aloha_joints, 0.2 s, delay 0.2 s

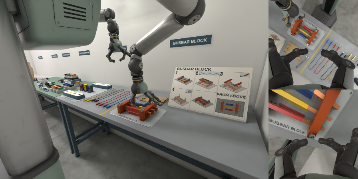R joints 79 17 -117 108 -68 -23 -120, 385 -85 90, 6 -8 -99, 51 -86 10, 27, tips 0 -24 129, 23 102 129, 0 21 131, -23 101 131. L joints 98 44 -95 110 -79 23 96, 454 144 339, -21 -25 -94, -49 86 -12, 33, tips 0 30 129, 23 -102 129, 0 -21 131, -23 -102 130. Torso joints 892. Base. Camera -135 -450 387, 75 60 -29, 61 -79 -7
[1.714, 0.761, -1.665, 1.911, -1.383, 0.394, 1.680, 0.26, 0.000, 0.030, 0.129, 0.023, -0.102, 0.129, 0.000, -0.021, 0.131, -0.023, -0.102, 0.130, 1.370, 0.300, -2.049, 1.883, -1.195, -0.405, -2.094, 0.21, 0.000, -0.024, 0.129, 0.023, 0.102, 0.129, 0.000, 0.021, 0.131, -0.023, 0.101, 0.131, 0.892, 0.000, 0.000, 0.000]

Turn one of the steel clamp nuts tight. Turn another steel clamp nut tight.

[1.710, 0.593, -1.846, 1.863, -1.267, 0.171, 1.331, 0.17, 0.000, 0.022, 0.127, 0.023, -0.100, 0.131, 0.000, -0.013, 0.127, -0.023, -0.100, 0.131, 1.369, 0.300, -2.050, 1.881, -1.193, -0.406, -2.095, 0.21, 0.000, -0.024, 0.129, 0.023, 0.102, 0.130, 0.000, 0.021, 0.131, -0.023, 0.103, 0.128, 0.892, 0.000, 0.000, 0.000]
